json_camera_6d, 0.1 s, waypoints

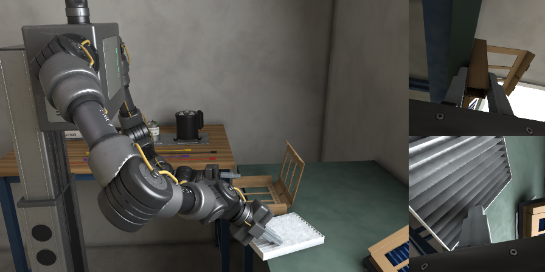R 193 277 950, 75 58 32, 64 -76 -13, 0. L 124 170 1348, 98 3 -18, -3 -95 -32, 29. Base. Camera 602, -2 -95 -31
{"right": {"position": [0.193, 0.277, 0.950], "rotation": [-0.169, -0.304, 0.938, 0.641, -0.757, -0.131], "gripper": 0.000}, "left": {"position": [0.124, 0.170, 1.348], "rotation": [0.179, -0.319, 0.931, -0.027, -0.947, -0.320], "gripper": 0.029}, "base": [0.000, 0.000, 0.000]}

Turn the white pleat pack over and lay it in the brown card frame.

{"right": {"position": [0.174, 0.280, 0.954], "rotation": [-0.171, -0.306, 0.937, 0.656, -0.744, -0.124], "gripper": 0.000}, "left": {"position": [0.125, 0.171, 1.350], "rotation": [0.179, -0.318, 0.931, -0.020, -0.947, -0.320], "gripper": 0.000}, "base": [0.000, 0.000, 0.000]}
